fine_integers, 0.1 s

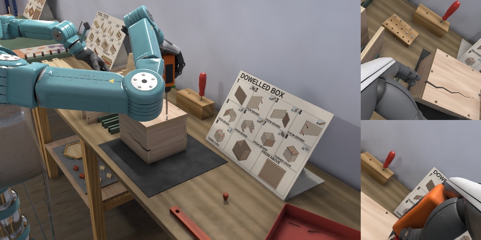R 532 -225 319, 4 8 -100, 99 -14 3, 34, tips 23 22 124, 20 72 125, 4 70 124. L 461 28 254, -10 -89 -44, -71 -24 66, 96, tips 15 12 123, 21 -106 124, 4 -106 125. Base. Camera -186 -1031 739, 61 63 -48, 72 -69 1
53206,-22485,31855,-23512,-20362,-1307,3437,2336,2155,12414,2012,7207,12525,370,6978,12430,46058,2770,25358,18576,-8540,3963,9600,1543,1223,12303,2112,-10596,12413,409,-10628,12536,0,0,0

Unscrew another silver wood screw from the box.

53208,-22477,31178,-23519,-20357,-1306,1936,2043,5773,11103,2048,4677,11705,422,6011,12097,46034,2778,25358,18575,-8542,3966,9592,1579,1195,12355,2130,-10606,12445,399,-10679,12540,2,-3,0
